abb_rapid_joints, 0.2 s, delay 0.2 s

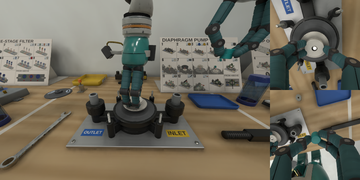R joints 109 74 -84 110 -71 86 -17, 426 -214 210, 1 1 -100, -24 -97 -1, 12, tips 0 -15 145, 12 14 147, -12 13 147. L joints 107 35 -92 97 -80 74 66, 421 -2 87, 1 1 -100, 96 -27 0, 34, tips 0 26 145, 12 -26 146, -12 -24 146. Torso joints 477. Base. Head 0 25. Camera 200 0 213, 91 0 -42, 0 -100 0
T_ROB_R: MoveAbsJ [109.1,73.6,-84.3,110.3,-71.1,86.1,-17.3], vmax, fine, tool0;
T_ROB_R: g_MoveTo 11.8;
T_ROB_R: Set_thumb [0.0,-15.3,145.4];
T_ROB_R: Set_index [11.5,14.4,146.7];
T_ROB_R: Set_middle [-11.5,12.7,146.6];
T_ROB_L: MoveAbsJ [107.5,35.0,-91.7,97.3,-80.2,73.6,66.3], vmax, fine, tool0;
T_ROB_L: g_MoveTo 33.8;
T_ROB_L: Set_thumb [0.0,25.7,145.3];
T_ROB_L: Set_index [11.5,-25.9,146.5];
T_ROB_L: Set_middle [-11.5,-24.5,146.2];
Set_torso [477.1];
Set_base [0.0,0.0,0.0];
Set_head [0.0,25.1];

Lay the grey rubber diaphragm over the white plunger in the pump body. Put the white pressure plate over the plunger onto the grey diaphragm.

T_ROB_R: g_MoveTo 0.0;
T_ROB_R: Set_thumb [0.0,-3.3,140.4];
T_ROB_R: Set_index [11.5,2.7,141.9];
T_ROB_R: Set_middle [-11.5,3.5,143.3];
T_ROB_L: MoveAbsJ [106.6,34.5,-92.3,97.1,-81.2,72.8,66.6], vmax, fine, tool0;
T_ROB_L: g_MoveTo 19.3;
T_ROB_L: Set_thumb [0.0,17.1,143.4];
T_ROB_L: Set_index [11.5,-19.2,145.4];
T_ROB_L: Set_middle [-11.5,-18.8,145.5];
Set_base [-0.1,0.0,0.0];
Set_head [0.1,25.0];
